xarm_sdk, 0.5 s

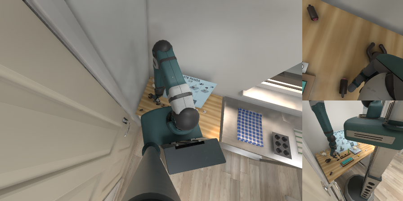R 327 26 56, -48 -34 -81, 67 45 -58, 13, tips 15 27 124, 15 66 126, 7 44 74. Base. Camera -5 163 1027, 36 -6 -93, -17 -98 0
arm.set_servo_cartesian([327.4, 25.9, 56.4, -144.3, 0.7, 124.4])
arm.set_gripper_position(113)
arm.move_thumb(15.4, 27.3, 124.2)
arm.move_index(15.1, 66.1, 125.6)
arm.move_middle(6.6, 43.9, 74.4)
base.move(0.0, 0.0, 0.0)

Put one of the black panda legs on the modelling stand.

arm.set_servo_cartesian([330.0, 31.9, 57.9, -135.2, -17.4, 166.9])
arm.set_gripper_position(112)
arm.move_thumb(15.3, 27.4, 124.2)
arm.move_index(15.0, 65.9, 125.5)
arm.move_middle(6.5, 44.0, 74.5)
